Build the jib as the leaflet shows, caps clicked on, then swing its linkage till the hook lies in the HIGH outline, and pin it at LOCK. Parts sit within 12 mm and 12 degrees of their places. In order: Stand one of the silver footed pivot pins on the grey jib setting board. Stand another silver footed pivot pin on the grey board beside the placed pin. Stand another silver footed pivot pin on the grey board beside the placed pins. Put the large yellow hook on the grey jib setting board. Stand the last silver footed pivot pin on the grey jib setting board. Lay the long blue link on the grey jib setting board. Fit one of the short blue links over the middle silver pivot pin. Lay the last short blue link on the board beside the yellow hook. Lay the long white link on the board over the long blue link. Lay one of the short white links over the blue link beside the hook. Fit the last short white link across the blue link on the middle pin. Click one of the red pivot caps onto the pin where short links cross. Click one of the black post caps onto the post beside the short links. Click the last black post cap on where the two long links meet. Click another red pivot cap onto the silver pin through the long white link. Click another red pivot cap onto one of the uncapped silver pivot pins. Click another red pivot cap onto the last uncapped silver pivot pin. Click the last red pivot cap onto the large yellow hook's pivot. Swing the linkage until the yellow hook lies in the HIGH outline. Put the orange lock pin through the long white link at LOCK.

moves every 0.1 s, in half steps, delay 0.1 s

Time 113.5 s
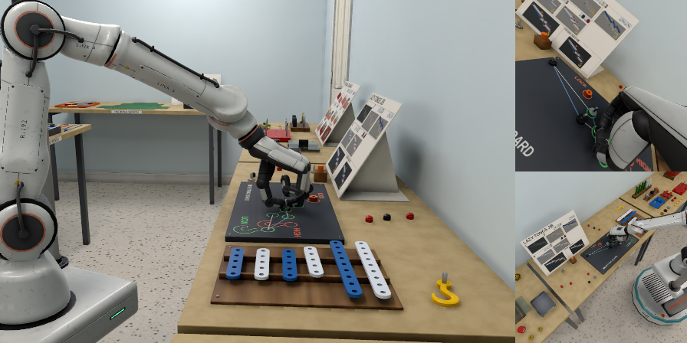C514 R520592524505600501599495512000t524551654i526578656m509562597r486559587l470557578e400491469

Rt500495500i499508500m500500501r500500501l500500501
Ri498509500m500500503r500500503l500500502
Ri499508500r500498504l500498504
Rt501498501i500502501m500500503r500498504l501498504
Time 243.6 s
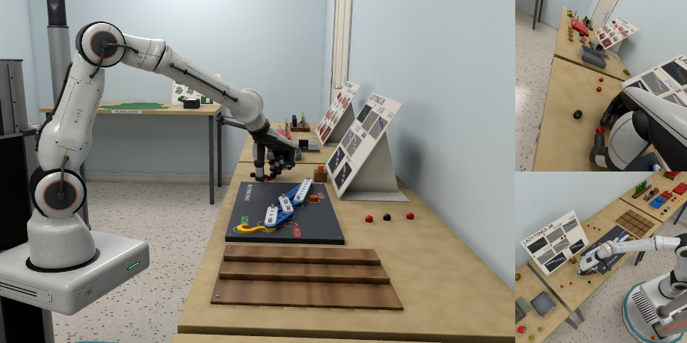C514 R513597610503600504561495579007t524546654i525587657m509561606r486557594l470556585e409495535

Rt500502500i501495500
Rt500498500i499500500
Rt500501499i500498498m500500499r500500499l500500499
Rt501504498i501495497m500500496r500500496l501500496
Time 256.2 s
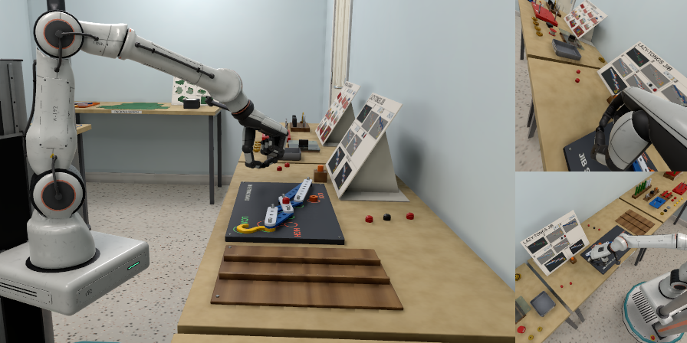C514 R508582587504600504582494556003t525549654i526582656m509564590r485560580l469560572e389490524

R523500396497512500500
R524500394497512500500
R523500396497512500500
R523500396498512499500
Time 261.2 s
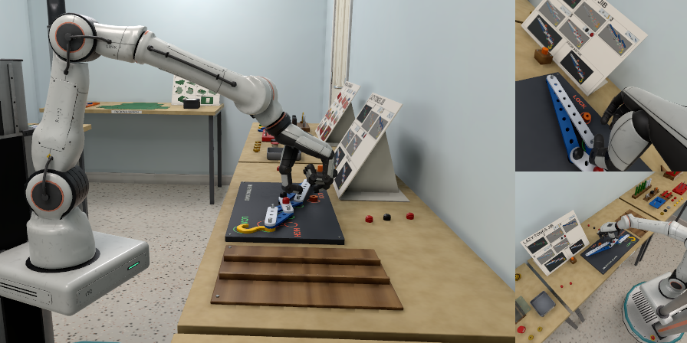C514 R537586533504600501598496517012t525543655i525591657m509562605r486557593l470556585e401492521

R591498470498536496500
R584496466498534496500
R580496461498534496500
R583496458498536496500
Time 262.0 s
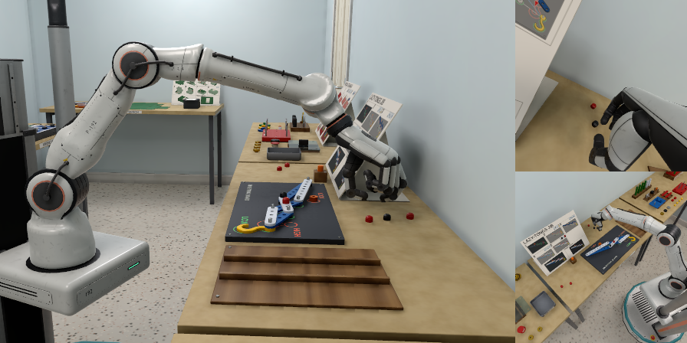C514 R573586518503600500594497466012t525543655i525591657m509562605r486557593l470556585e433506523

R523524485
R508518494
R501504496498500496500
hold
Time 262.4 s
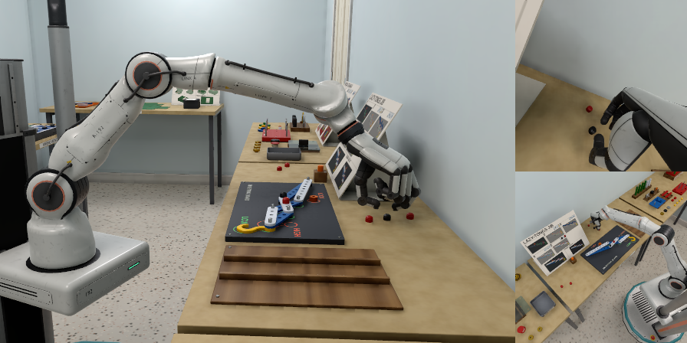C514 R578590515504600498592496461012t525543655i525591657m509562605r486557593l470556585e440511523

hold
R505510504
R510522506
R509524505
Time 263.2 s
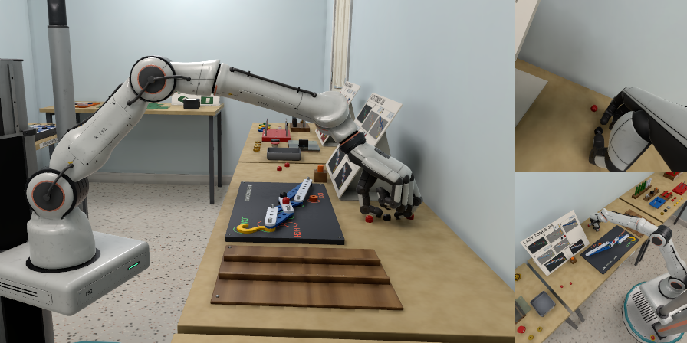C514 R580596516505600498592495461012t525543655i525591657m509562605r486557593l470556585e442513523

hold
Rt499500500
Rt500505500i501495500
hold
Rt500504500i501495500
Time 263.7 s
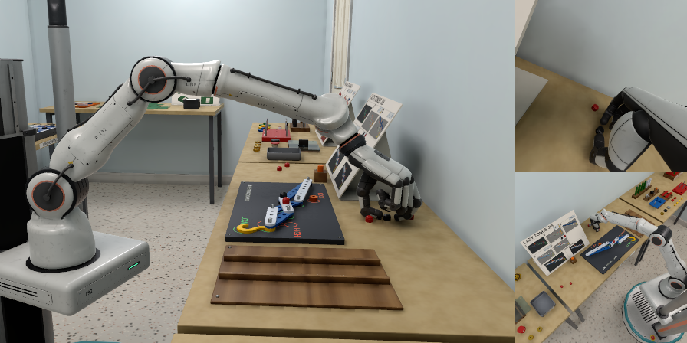C514 R580597516505600498592495461009t524545654i525589657m509562605r486557593l470556585e443514523

Rt499502500i500495500
Rt499502500i500495500
Rt500502500i500495500
Rt500500499i500498498
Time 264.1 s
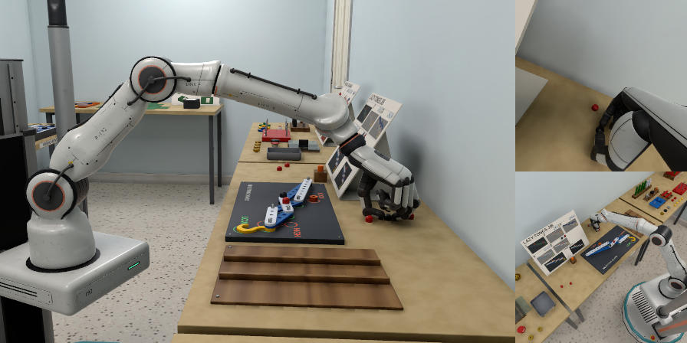C514 R580597516505600498592495461004t524548655i525584657m509562605r486557593l470556585e443514523

Rt501503498i501496497m500500496r500500497l500500497
Rt501506497i501493496r500500496l501500496
Rt501507497m500500495r500500496
Rt501508497i501493497m500500495r500500496l501501496
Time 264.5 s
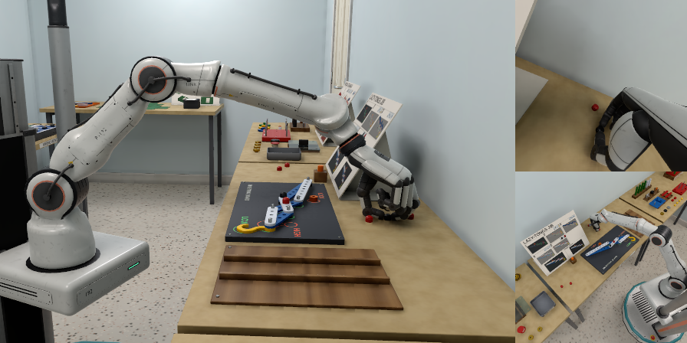C514 R580597516505600498592495461002t524548654i526582656m509562602r486557590l470556582e443514523

Rr500500496
Ri501493497m500500496r500501496l501501497
Rm500500496r500501496l500501497
Rm500500496r500501496l500501497
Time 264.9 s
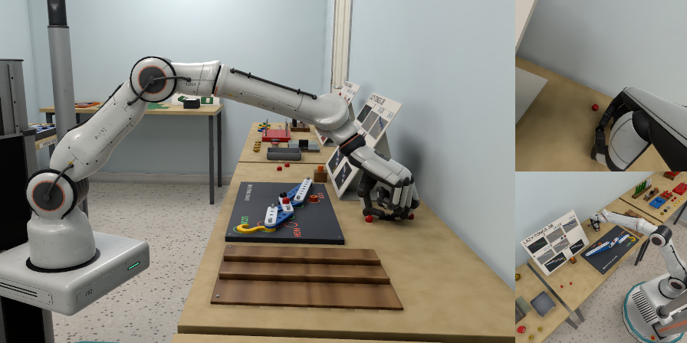C514 R580597516505600498592495461002t524549654i526582656m509562596r486558586l470557578e443514523

Rm500500496r499501496l500501497
Rm500500496r499501497l500501497
hold
R497496500m500502498r500502498l500501498
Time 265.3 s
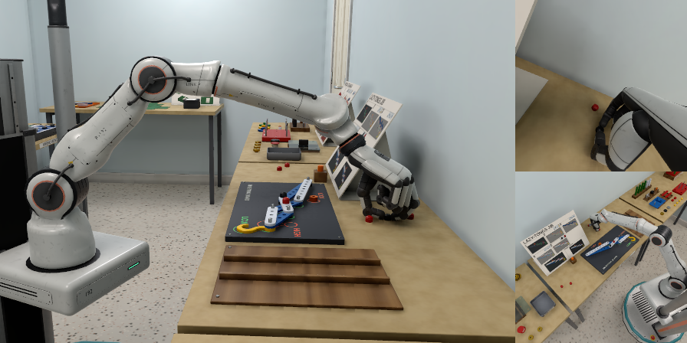C514 R580597516505600498592495461002t524549654i526582656m509562591r486559581l469558574e443514523

hold
hold
Rm500501499r499502499
R498494499
R497474500
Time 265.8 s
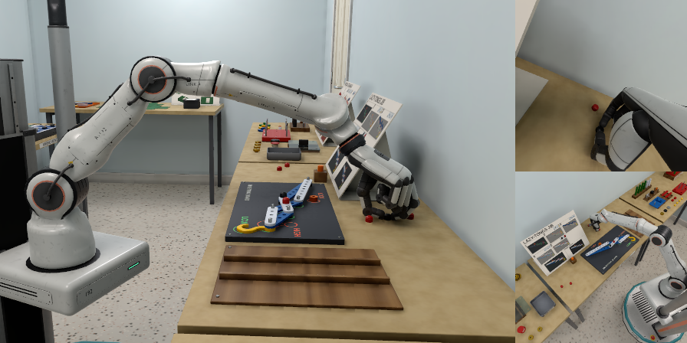C514 R580597516505600498592495461003t524549654i526582656m509564590r486560580l469559572e442514523

R496450502
R488428514
R476422532
R458446556500498500500
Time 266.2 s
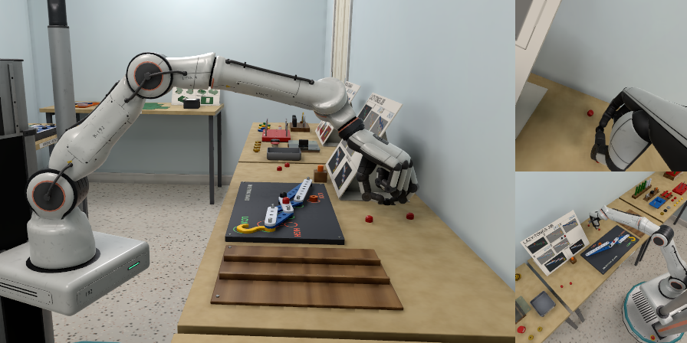C514 R579586519505600498592494461003t524549654i526582656m509564589r485561579l469559572e440512524

R445476574499496502500
R440494583500494503500
R436496588
R438498586500496500500
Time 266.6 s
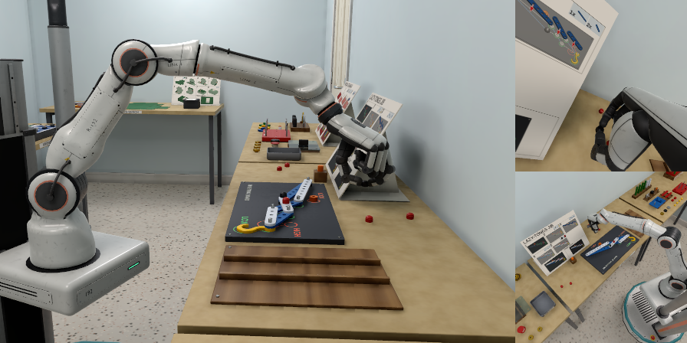C514 R568580535505600498593494464003t524549654i526582656m509564589r485561579l469559572e431505528

R436500588
R439500584500496503500
R438500586
R438500586500496503500
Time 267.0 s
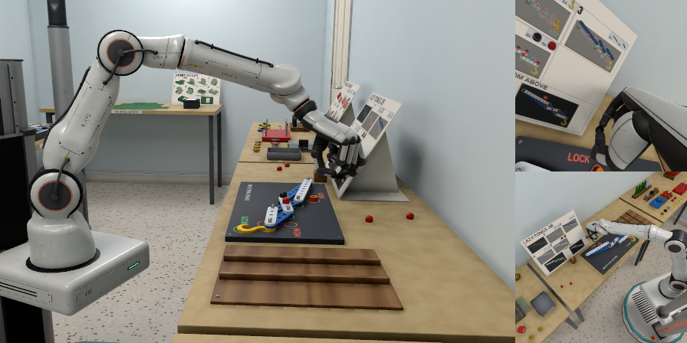C514 R555580554506600498594494466003t524549654i526582656m509564589r485561579l469559572e421500532

R439498584502496501500
R439498584502496501500
R443500580500496503500
R458508559
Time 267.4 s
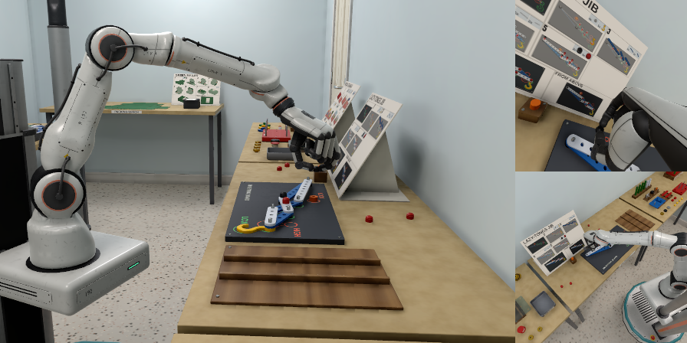C514 R542580573506600498595493468003t524549654i526582656m509564589r485561579l469559572e414497536

R474512533503498503500
R488510514
hold
hold
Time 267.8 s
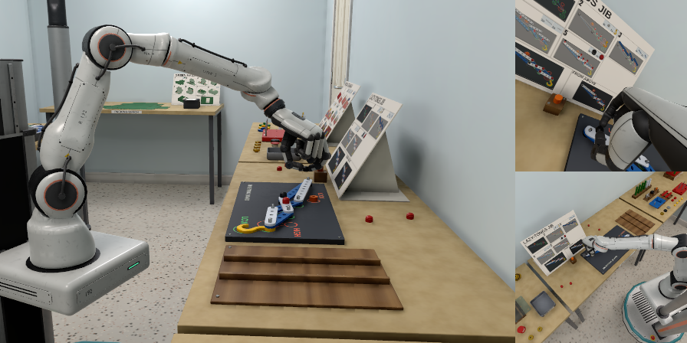C514 R537582579505600499595495469003t524549654i526582656m509564589r485561579l469559572e412497537

R498498499
R499500502t502509496i502492497
R505508507t502512495i502489495
R511516512t502513495
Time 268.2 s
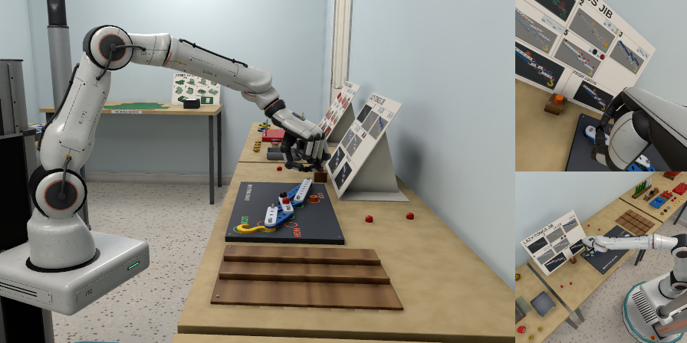C514 R537583580505600499595495469003t525549654i526582656m509564589r485561579l469559572e412497538

R509518511t502514494i502488494
R503514505
R499510502
R498512499
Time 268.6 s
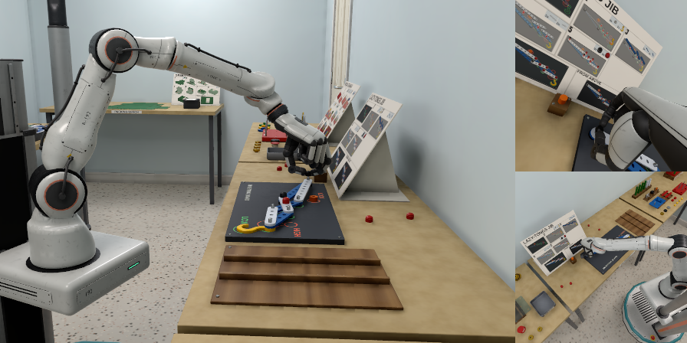C514 R539587582505600499595495469002t525550654i526581656m509564589r485561579l469559572e415498539

R498514499
R498516499
R499518502
R497522500
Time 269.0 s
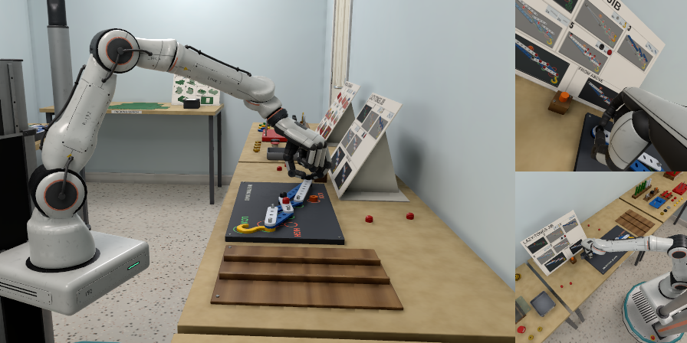C514 R539589582505600499595495469002t524550654i526582656m509564589r485561579l469559572e415498540

hold
hold
R498506499
R498498499t502510497i502490497
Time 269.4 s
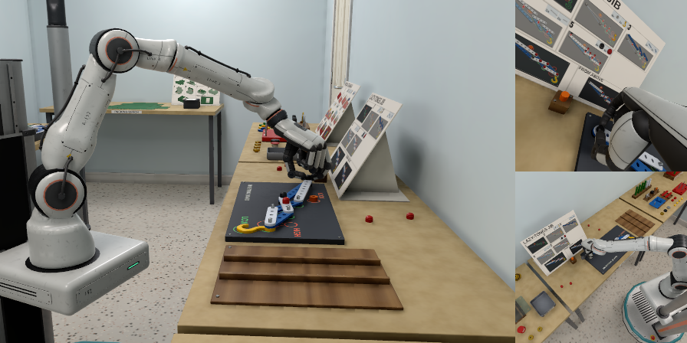C514 R539590582506600500595495469002t524549653i526582656m509564589r485561579l469559572e415498540

R499496502t500503499i500497499
Rt500500499i500500499
R497500500t500499499i500501499
Rt500498499i500502499
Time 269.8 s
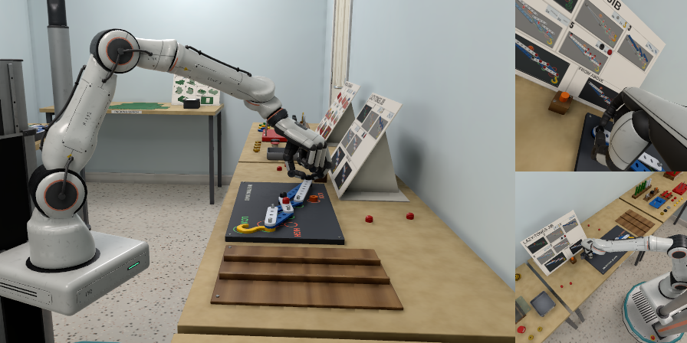C514 R539589582505600499595495469004t524548654i526583656m509564589r485561579l469559572e415499540

Rt500497500i500502500
Rt500495501i499506500m500499503r500499502l500499502
Ri499507501m500499508r500500505
Ri499505501m500499508r500497508l501497507
Rm500500509r500499504l501499504
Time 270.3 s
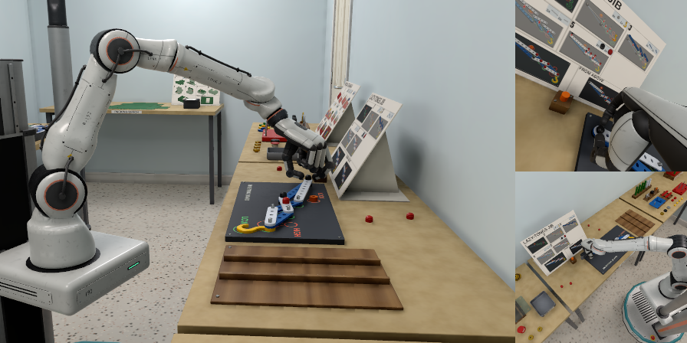C514 R539590582505600499595495469011t524544654i525589656m509563592r485560582l468558574e415499540

Rm500499508r501496506l501498507
Ri500499500m500499507r500498506l501499506
Rm500500503r500499507
Rm500500502r500500503
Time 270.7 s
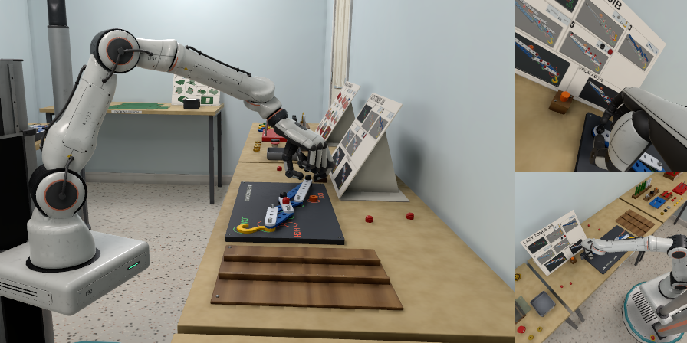C514 R539590582505600499595495469013t524542654i525591657m509562603r486557590l469556582e415499540

Rr500500502
R499496502
R495482512l500500501
R488470527
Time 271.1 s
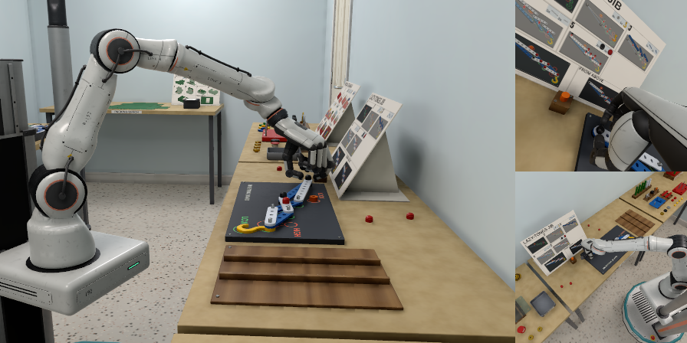C514 R539589582505600499595495469013t524542654i525590657m509562605r486557594l470556584e415499540

R478474557498498499500
R470490582498496499500
R465500597500494500500l501500500
R464500598
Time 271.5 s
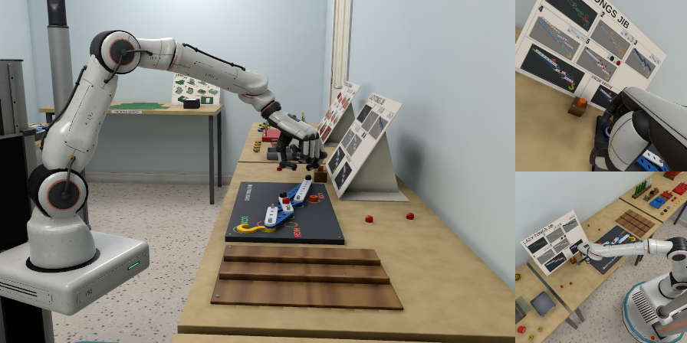C514 R535585596506600498595494471013t524542654i525590657m509562605r486557594l469556585e415499543

R464498598500496500500
R464498598502494501500
R464498598502494501500
R464498598502494501500
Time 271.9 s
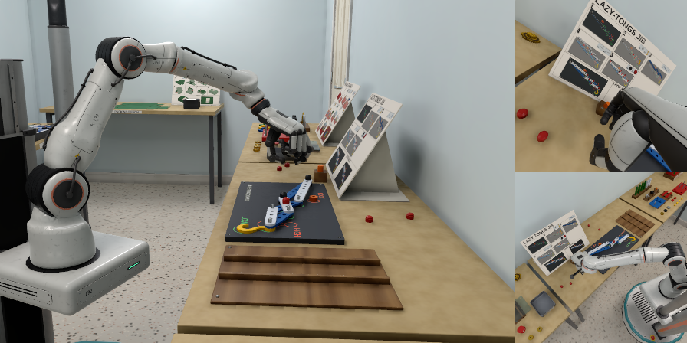C514 R528585615506600498596494474013t524542654i525590657m509562605r486557594l470556585e416502552

R464500598
R469502586500496500500
R478514560500496500500
R490524531
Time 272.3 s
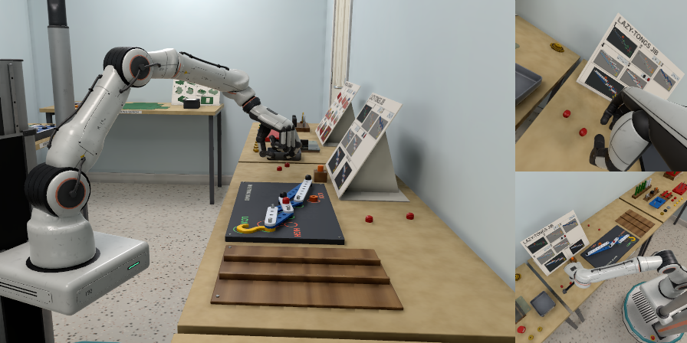C514 R521586638505600498597494477013t524542654i525590657m509562605r486557594l470556585e417508562

R497520510
hold
hold
hold
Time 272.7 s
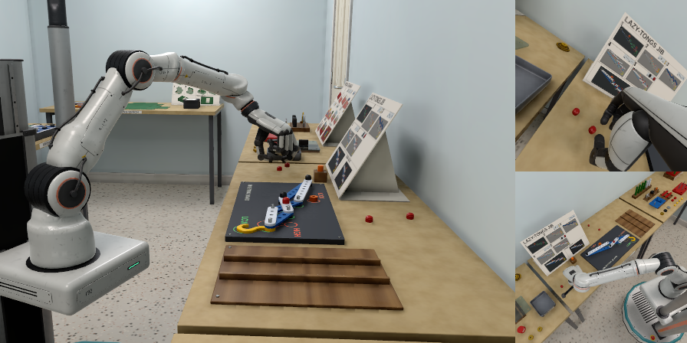C514 R520589641505600498597494478013t524542654i525590657m509562605r486557594l470556585e418510565

hold
hold
R500498497
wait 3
R507510504
R513522509
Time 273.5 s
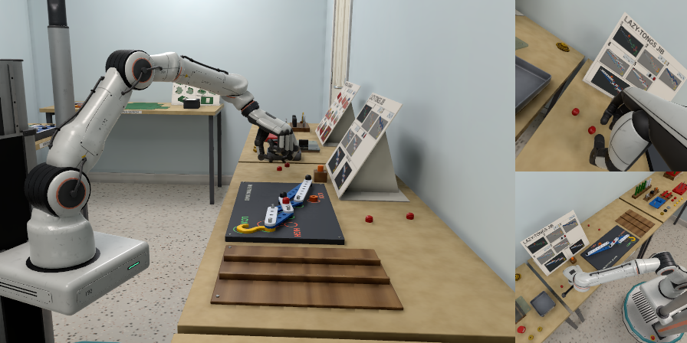C514 R520589640505600499597495478013t524542654i525590657m509562605r486557594l470556585e418510565

R512528508
R506522502
R503518500
R500516500
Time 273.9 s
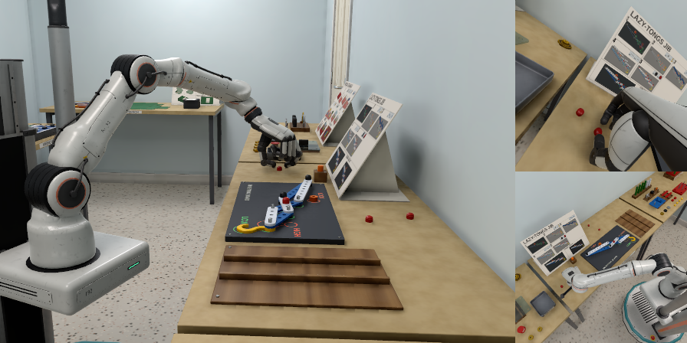C514 R523595642505600498597495478013t524542654i525590657m509562605r486557594l470556585e420513567

R498510499
hold
R498500499t501500501
Rt500502501i500497500
Rt501504501i501495500
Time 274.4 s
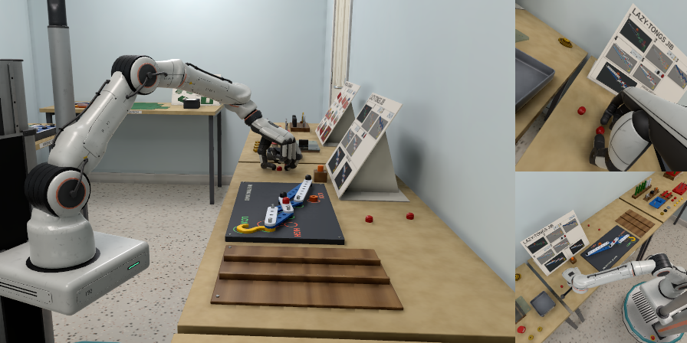C514 R523597642505600499597495478012t524543654i525590657m509562605r486557594l470556585e420513568

Ri501495500
Rt500504500i500495500
Ri500495500
Rt500503500i500495500
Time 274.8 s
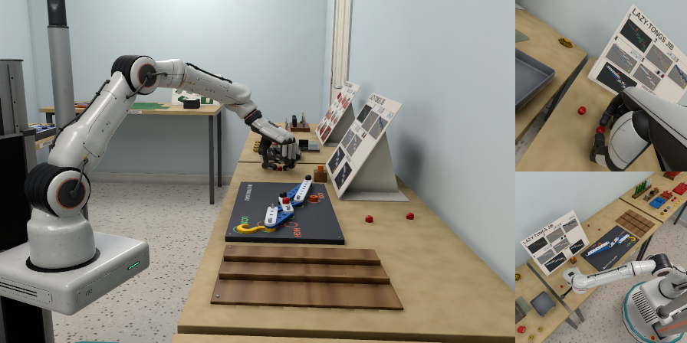C514 R523597642505600499597495478006t524546655i525585657m509562605r486557594l470556585e420513568

Rt500498500i500499499
Rt501501499i501497498m500500499r500500498l500500499
Rt501505497i501494496m500500495r500500496l500500496
Rt501507497i501493496r500500496l501500496
Ri501494497m500500495r500500496l501501496
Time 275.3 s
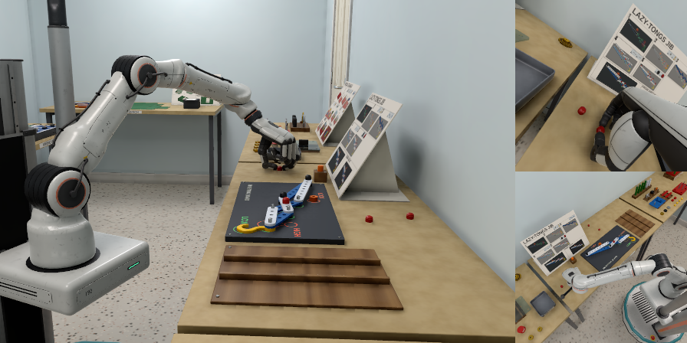C514 R523597642505600499597495478004t524547654i526582656m509562603r486557592l470556583e420513568

Rt501508498i501493498m500500496r500500496l501501496
Rm500500496r500500496
Rm500500496r500501496l501501497
Rm500500496r500501496l500501497
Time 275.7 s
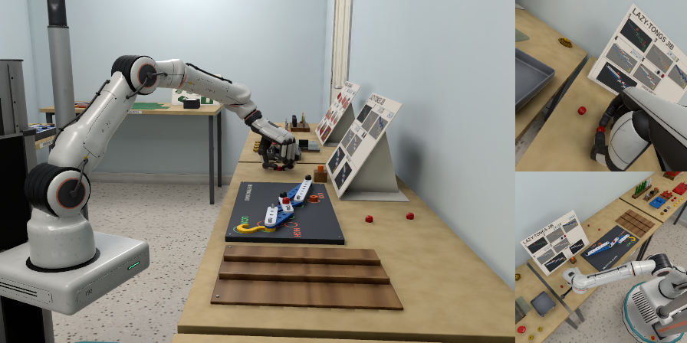C514 R523597642505600499597495478002t525548654i526582656m509562598r486557588l470557579e420513568

R500496497m500500496r500501496l500501497
R500476497m500500496r500501496l500501497
R500452494
R499432476m500501497r499502498l500501498
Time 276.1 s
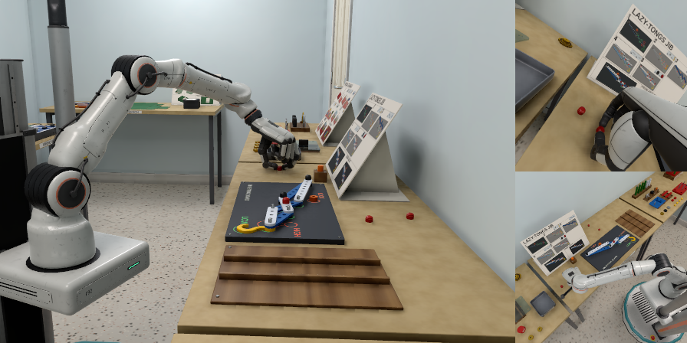C514 R523596642505600498597495478002t525549654i526582657m509562592r486558582l470558574e420513567

R499430455500502500500
R501450438502510501500
R501480428502520501500m500501499r500502499
R501498415500524500500
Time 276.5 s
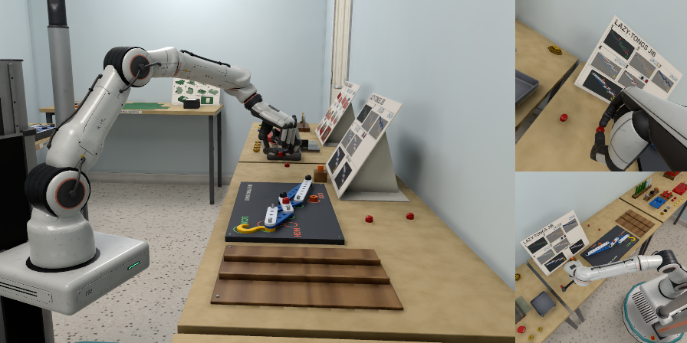C514 R523582634505600499597495475003t525549654i526582657m509563589r486559580l469559573e417507561

R502498399497524500500
R501498393497522500500
R501500393499522502500
R500500395499522502500
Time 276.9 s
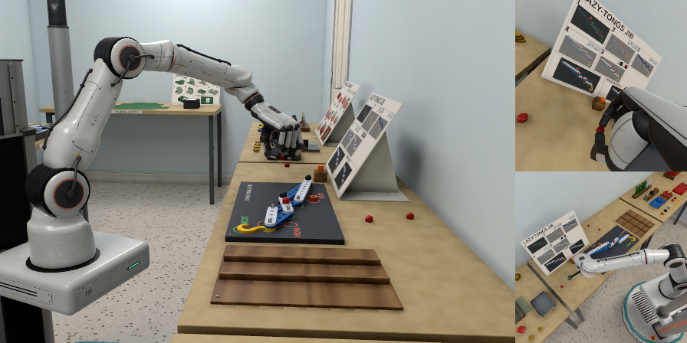C514 R523582614505600499591495459003t525549654i526582657m509564589r486561580l469559572e414502552

R501500396497522500500
R503500395497522500500
R501500393497522500500
R501500393497522500500
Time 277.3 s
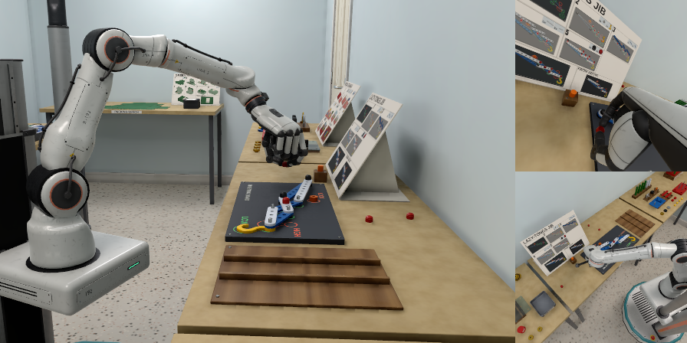C514 R523582591505600498583495444003t525549654i526582657m509564589r486561580l469559572e410497543

R503500395497524500500
R503500395499524502500
R502498392499522502500
R501500393497522500500
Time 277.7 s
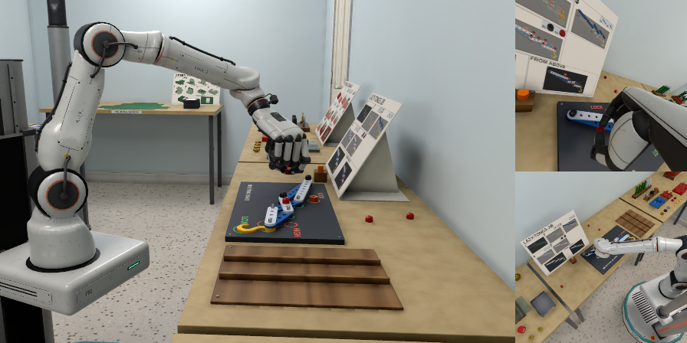C514 R524582568504600498572496431003t525549654i526582657m509564589r486561580l469559572e407495536

R501500396497522500500
R501500396497522500500
R502498402497520500500
R499500423497516500500
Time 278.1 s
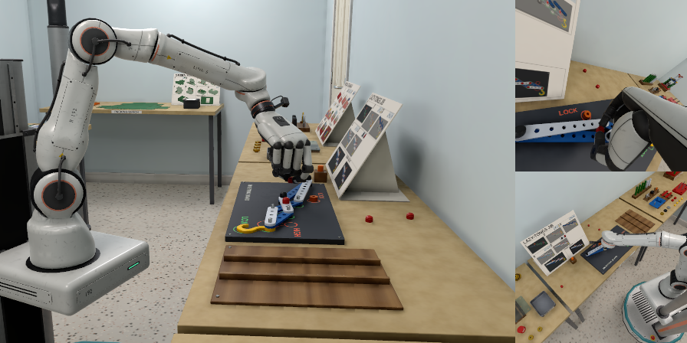C514 R524582545503600497560496420003t525549654i526582657m509564589r486561580l469559572e405494531

R500498445497512500500
R500498472
R499498492497502500500
hold
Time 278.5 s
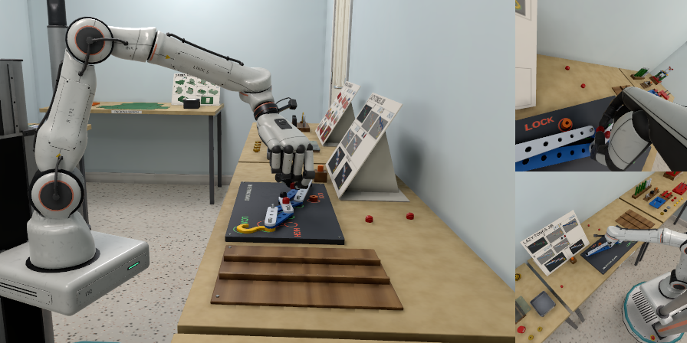C514 R524582533503600497554496416003t525549654i526582657m509564589r486561580l469559572e405493529

hold
R508510499t501509496i502491496m500500501
R517520501t501512495i502489494
R516520500i502488494
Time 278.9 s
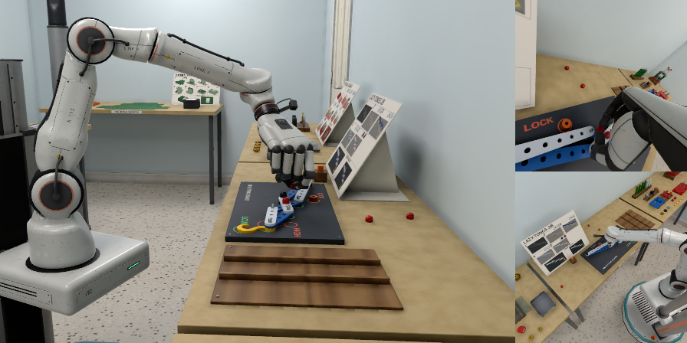C514 R525583533503600496553495416003t525549654i526581657m509564589r486561580l469559572e406494529

R507514498t501514494i502487494
R500512497t502514494
R497512500m500500499
R497514500
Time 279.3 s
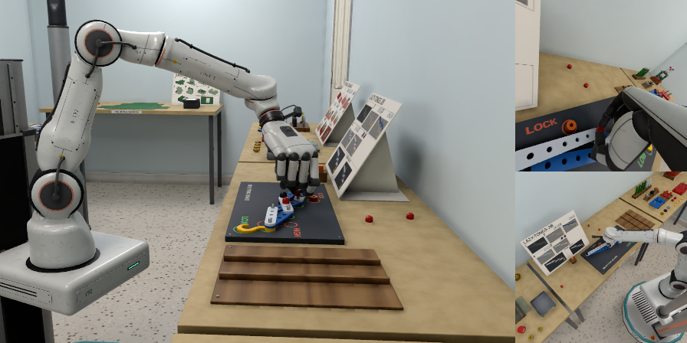C514 R527587533502600496553495415003t524549654i526581657m509564589r486561580l469559572e409495530

R498518499
R498518499
R497524497
hold
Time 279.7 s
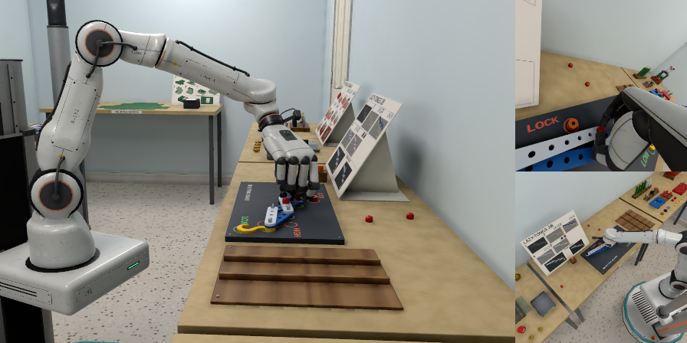C514 R527589534503600496553495416003t524549654i526581656m509564589r486561580l469559572e410495531

hold
R497510497
R497500497t501510497i502490496
R497498497t501503499i501496499
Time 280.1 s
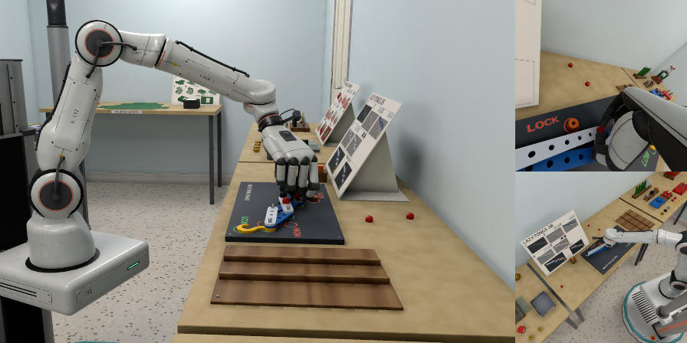C514 R527590533503600496553495416003t524549654i526581656m509564589r486561580l469559572e409495530

Rt500499500i500501500
Rt500499499
Rt500498499i500502499
Rt500498499i500502499
Rt500494501i499507500m500499503r500499502l500499502
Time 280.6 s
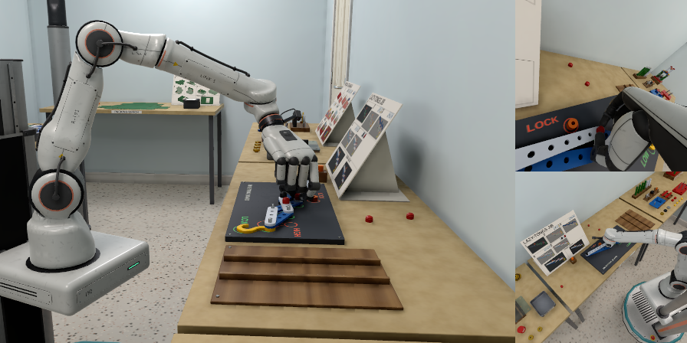C514 R527589533503600496553495416005t524547654i526582656m509564589r486561580l469559572e409495530

Ri499508500m500499508r500498506l501497504
Rt500497501i499506501m500499508r500498505l501497508
Rm499500509r500498509l500499505
Rt500499501m499500508r500499507l500499503
